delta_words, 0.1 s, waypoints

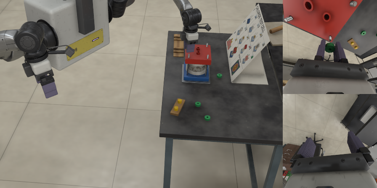R -302 778 1052, 14 99 -4, 45 -10 -89, 94. L 241 1086 1783, 0 100 0, 23 0 -97, 26. Base. Camera 2088, 0 61 79, 100 0 0

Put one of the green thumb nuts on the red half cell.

R right 0 L right 6 up 2 away 44 ccw 9 close 10 B500500500
